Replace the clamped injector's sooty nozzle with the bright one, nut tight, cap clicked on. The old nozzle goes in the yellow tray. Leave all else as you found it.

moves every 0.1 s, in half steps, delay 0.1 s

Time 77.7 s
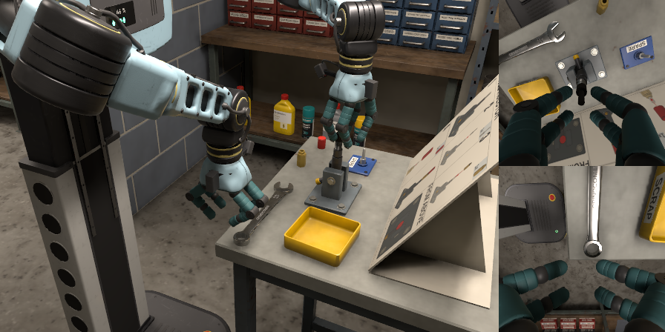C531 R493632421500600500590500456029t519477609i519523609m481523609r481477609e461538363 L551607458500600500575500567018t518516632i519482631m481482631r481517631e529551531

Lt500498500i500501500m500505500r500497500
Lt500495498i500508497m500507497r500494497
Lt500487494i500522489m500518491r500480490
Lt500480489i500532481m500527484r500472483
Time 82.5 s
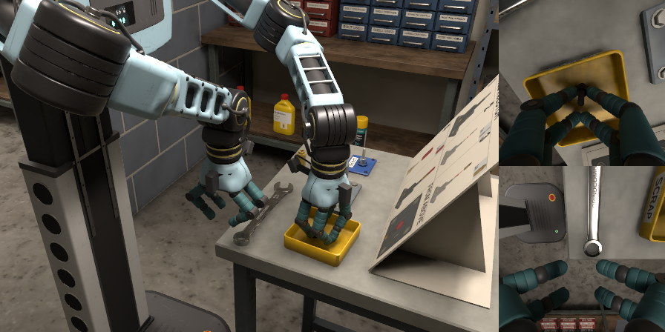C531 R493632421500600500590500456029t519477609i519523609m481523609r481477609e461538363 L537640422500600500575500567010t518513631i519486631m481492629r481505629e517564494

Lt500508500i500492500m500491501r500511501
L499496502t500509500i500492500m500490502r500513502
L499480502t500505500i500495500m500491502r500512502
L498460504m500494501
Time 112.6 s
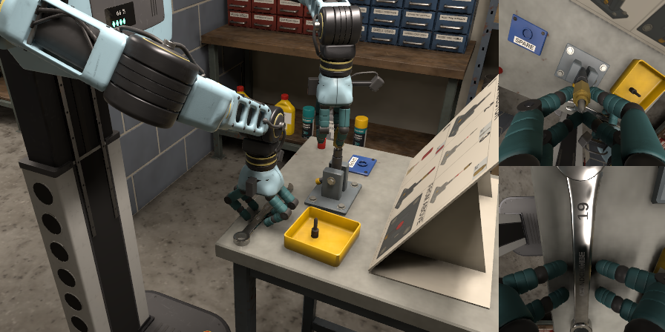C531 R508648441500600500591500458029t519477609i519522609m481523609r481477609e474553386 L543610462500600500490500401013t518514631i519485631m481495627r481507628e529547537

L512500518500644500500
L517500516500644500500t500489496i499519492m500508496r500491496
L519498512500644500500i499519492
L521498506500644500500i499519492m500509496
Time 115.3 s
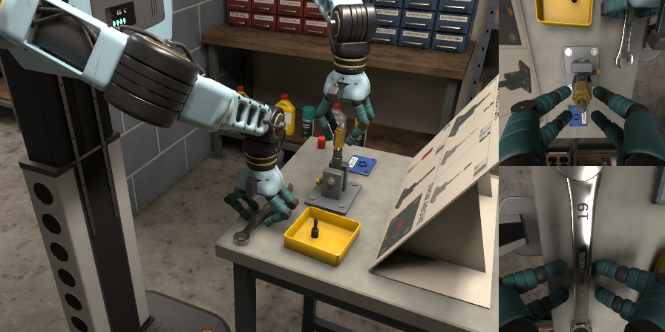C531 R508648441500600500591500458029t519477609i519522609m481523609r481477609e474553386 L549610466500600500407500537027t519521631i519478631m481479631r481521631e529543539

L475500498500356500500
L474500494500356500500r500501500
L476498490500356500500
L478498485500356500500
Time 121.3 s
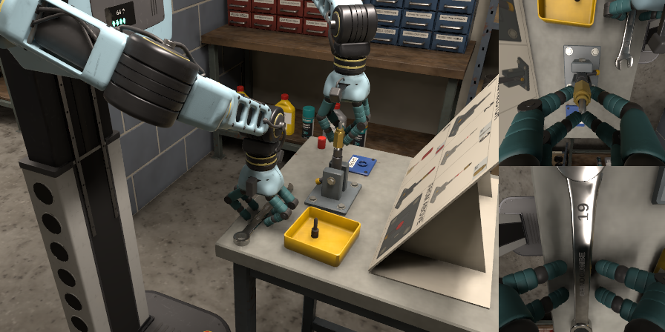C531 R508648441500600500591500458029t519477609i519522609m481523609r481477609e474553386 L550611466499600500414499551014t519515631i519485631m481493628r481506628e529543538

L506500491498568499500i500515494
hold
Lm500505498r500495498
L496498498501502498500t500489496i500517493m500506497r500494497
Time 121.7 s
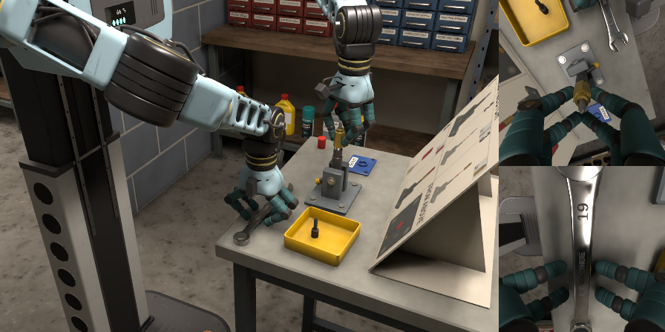C531 R508648441500600500591500458029t519477609i519522609m481523609r481477609e474553386 L551611464499600500440500580014t519515631i519485631m481493628r481506628e530542537

Lt500488496m500507497r500493497
hold
Lt500494498i500509497m500503499r500497499
Lt500500499i500501500m500499500r500501500
Lt500502500i500498500m500498500r500502500
Lt500504500i500496500m500496500r500504500
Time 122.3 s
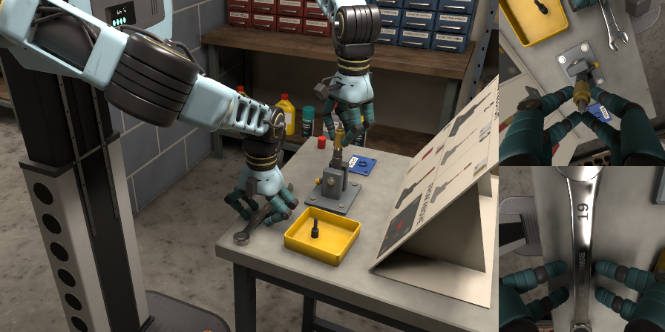C531 R508648441500600500591500458029t519477609i519522609m481523609r481477609e474553386 L551610464500600500440500580016t519516631i519484631m481493628r481507628e530542537

Lt500506500i500494499m500491501r500509501
Lt500506500i500494500m500490502r500511502
L495498502500480500500t500503500i500497500m500491502r500510502
L491498505500444500500m500493502r500507502
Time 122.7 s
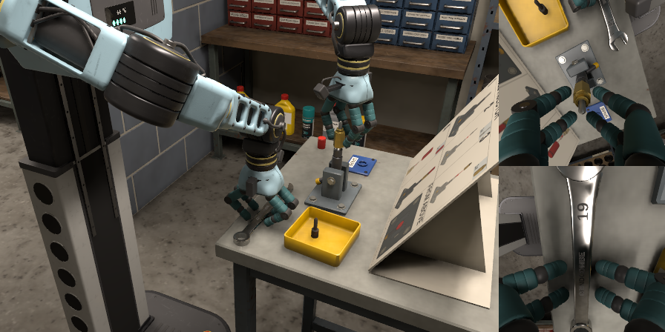C531 R508648441500600500591500458029t519477609i519522609m481523609r481477609e474553386 L551611464500600500440500580027t519522631i519478631m481484629r481515629e530542537

L485498509500406500500
L481500510500378500500r500503501
L477500508500364500500
L474500505500358500500
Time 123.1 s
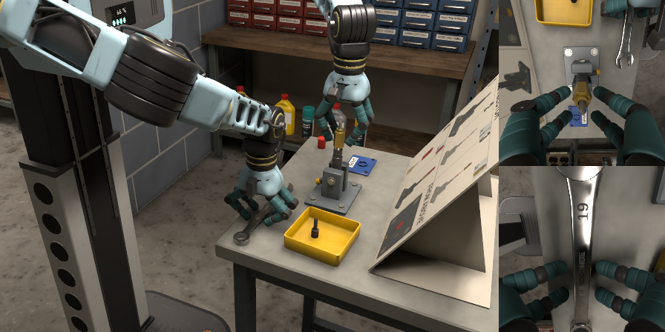C531 R508648441500600500591500458029t519477609i519522609m481523609r481477609e474553386 L549611466500600500407500537028t519522631i519478631m481479631r481521631e530542538

L475498498500356500500
L474498494500356500500m500499500
L476498490500356500500e501506492
L480498485500356500500
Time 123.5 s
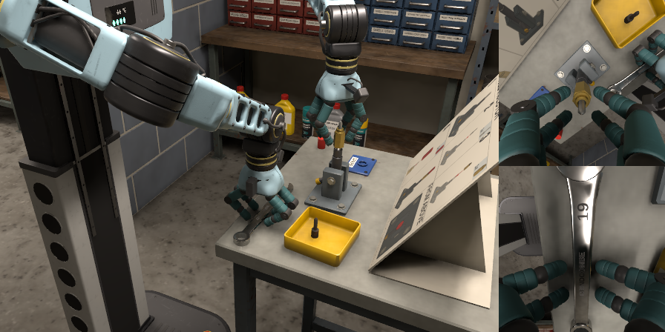C531 R508648441500600500591500458029t519477609i519522609m481523609r481477609e474553386 L545610465500600500410500456028t519522631i519478631m481479631r481521631e529544539

L483498482500356500500
L487498480500356500500
L490500477500356500500
L495500476500356500500
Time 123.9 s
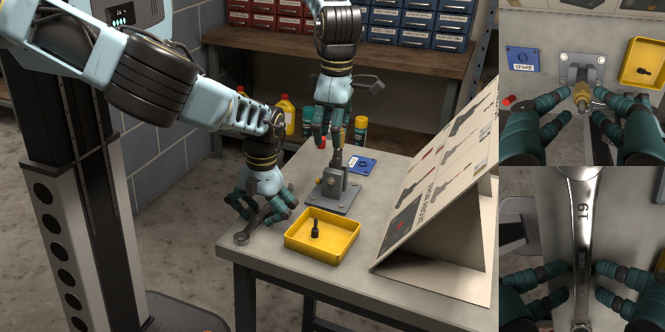C531 R508648441500600500591500458029t519477609i519522609m481523609r481477609e474553386 L543610463500600500473500404028t519522631i519478631m481478631r481521631e529545538

L501500477500356500500
L506498479500356500500
L510498480500356500500
L513498484500356500500e502506479
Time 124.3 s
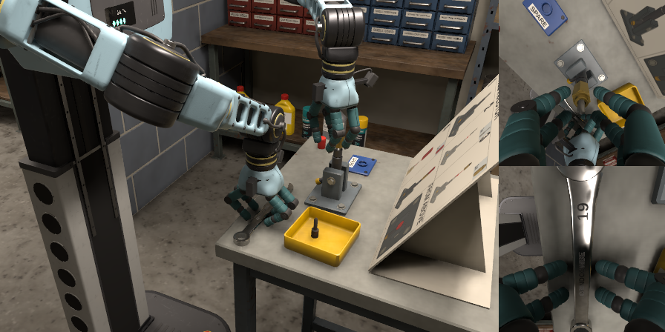C531 R508648441500600500591500458029t519477609i519522609m481523609r481477609e474553386 L544611459500600500554500416028t519522631i519478631m481478631r481521631e529548534

L516498487500356500500
L519500490500356500500
L521500496500356500500
L519500501501356498500
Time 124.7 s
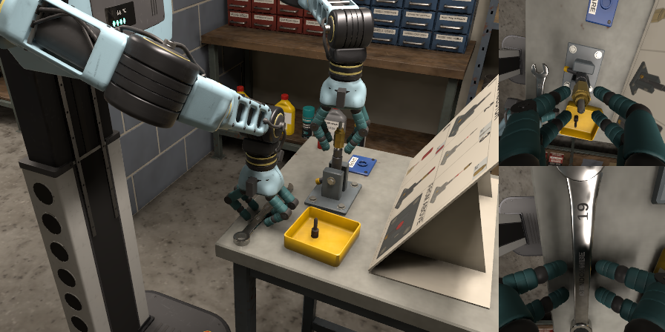C531 R508648441500600500591500458029t519477609i519522609m481523609r481477609e474553386 L547610457500600500599500485028t519522631i519478631m481478631r481521631e529549531

L519498506501356498500
L518498509501356498500
L514498512500366500500
L509498515500384500500
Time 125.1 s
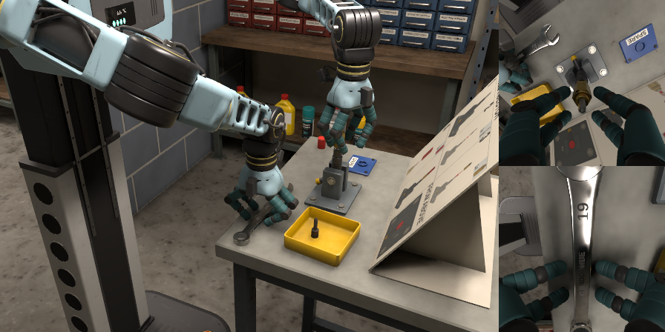C531 R508648441500600500591500458029t519477609i519522609m481523609r481477609e474553386 L550611458500600500577500564028t519522631i519478631m481478631r481521631e529551531

L506498511500416500500
L501500507500452500500
hold
hold
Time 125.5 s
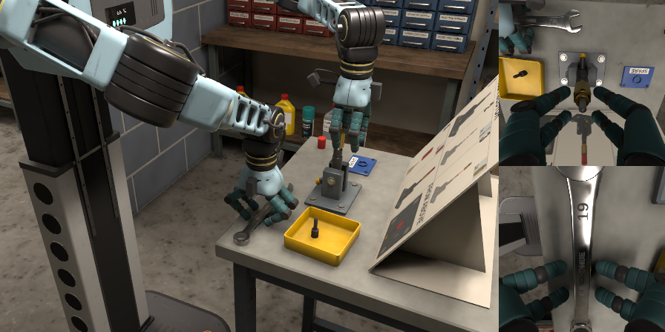C531 R508648441500600500591500458029t519477609i519522609m481523609r481477609e474553386 L552611459500600500540500592028t519522631i519478631m481478631r481521631e528553532

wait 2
Lt500495500i500505500m500504500r500495500
hold
Lt500495500i500505500m500504500r500495500
Lt500495500i500505500m500504500r500495500
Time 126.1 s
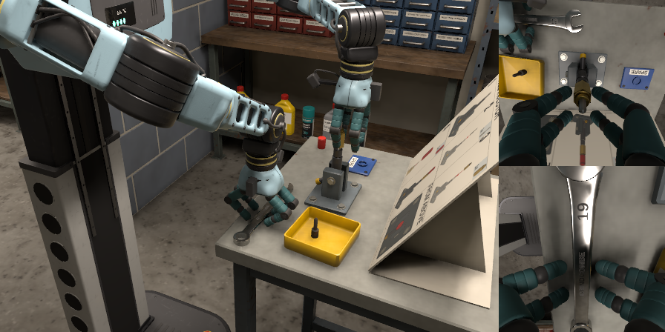C531 R508648441500600500591500458029t519477609i519522609m481523609r481477609e474553386 L552611459500600500539500592022t519519631i519481631m481481631r481518631e528553532

Lt500496500i500505500m500504500
Lt500499500i500501500m500502500r500499500
Lt500491496i500515494m500513495r500487494
L496498498500506500500t500482491i500527486m500524488r500475487
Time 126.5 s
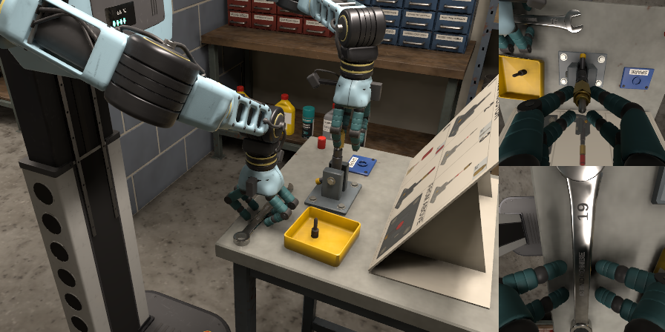C531 R508648441500600500591500458029t519477609i519522609m481523609r481477609e474553386 L552611460500600500539500592016t519516632i519484632m481485631r481514631e528553532

L495498496500532500500t500480490i500530483m500526485r500473484
L491496490500566500500t500482491i500527485m500516490r500483490
L486496486500604500500t500485494i500524489m500512494r500488494
Rr500501500 L480496485500628500500i500525488m500513494r500487494
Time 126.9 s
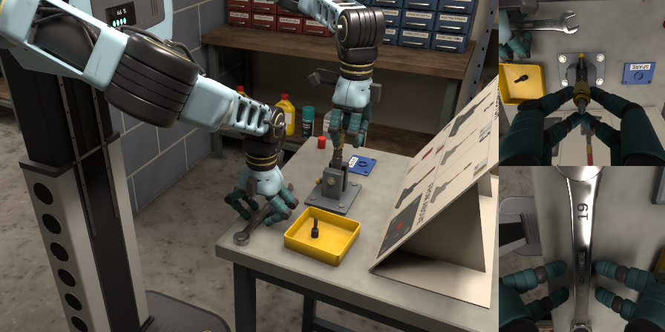C531 R508648441500600500591500458029t519477609i519522609m481523609r481477609e474553386 L552611459500600500553500585013t519514630i519485631m481494627r481504627e528553532

L477496488500640500500t500484493i500526487m500514493r500486493
L475496492500644500500i500525488m500514493
Ri500501500 L474496496500644500500t500485493i500524488m500513493r500487493e504484500
L473498502500644500500t500485494i500523489m500512494r500488494e504480506
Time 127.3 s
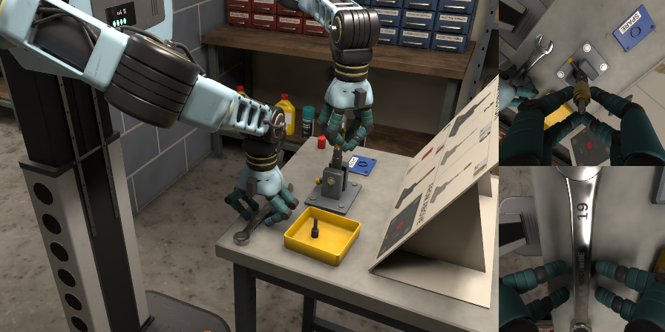C531 R508648441500600500591500458029t519477609i519522609m481523609r481478609e474553386 L549611457500600500597500524013t519514630i519485631m481493628r481504627e529551531

Rr500499500 L475498507500644500500e503484510
L478498513500646500500t500486494i500522489m500511494r500489494
L481498516500646500500t500486495i500522490m500511495
L484498519500646500500t500487495i500521490m500510495r500490495
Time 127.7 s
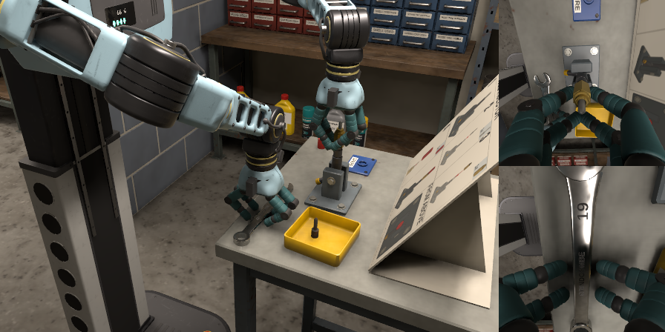C531 R508648441500600500591500458030t519477609i519523609m481523609r481477609e474553386 L545611457500600500582500443013t519514630i519485631m481493628r481504627e529549532

L489498521500644500500
L493498523500644500500t500489496i500518493m500507497r500494497
L497498523500644500500r500493497
L504498523500646500500
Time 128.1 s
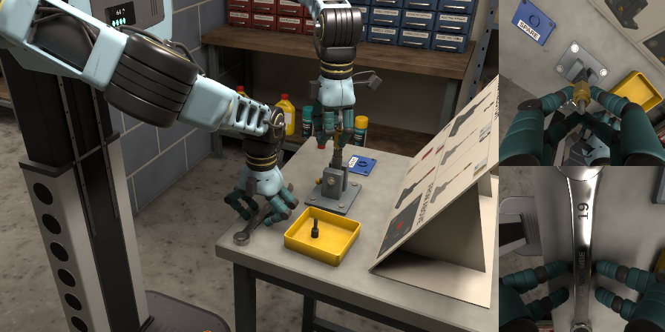C531 R508648441500600500591500458030t519477609i519523609m481523609r481477609e474553386 L543611461500600500511500401013t519515631i519485631m481493628r481505628e529547536

L509498521500646500500i500518492
L512498518500646500500t500490497i500516494m500505498r500495498
L516498515500644500500t500491497i500515494r500496498
L519498512500644500500m500504498
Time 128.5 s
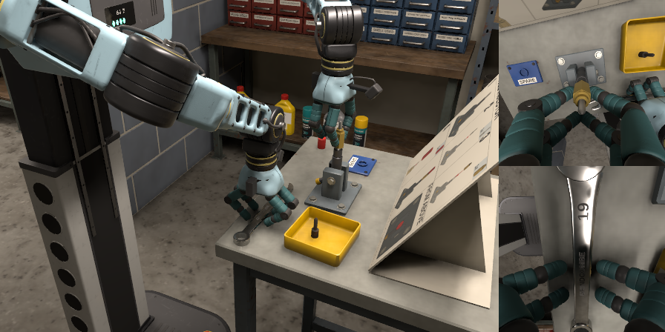C531 R508648441500600500591500458030t519477609i519523609m481523609r481477609e474553386 L544611465500600500433500426014t519515631i519485631m481493628r481505628e529545539

L521498506500646500500t500493498i500511496m500501500r500499500e503484497
L522498500500646500500m500501499r500499499
L521498496500646500500m500502499
L519498490498642499500m500502499
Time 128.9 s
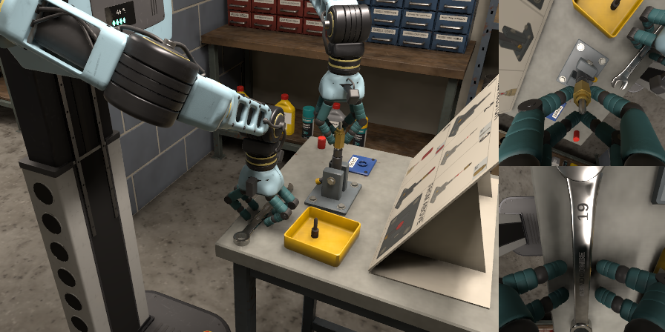C531 R508648441500600500591500458030t519477609i519523609m481523609r481477609e474553386 L547611466499600500400499502014t519515631i519485631m481492629r481506628e529543539

L515498489498626499500
L511498489500604500500
L504498491501566498500
L500498496
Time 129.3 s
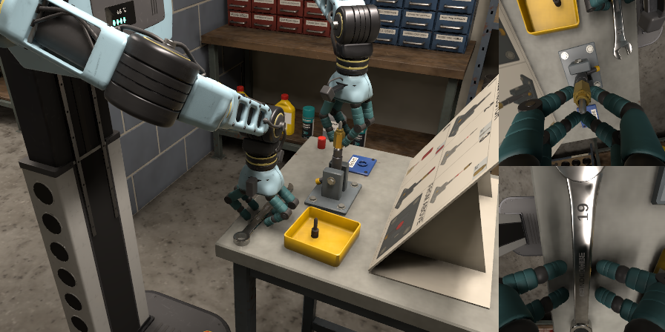C531 R508648441500600500591500458030t519477609i519523609m481523609r481477609e474553386 L551611465500600500429500570014t519515631i519485631m481492628r481506628e530542537

hold
L498498499500502500500
hold
hold
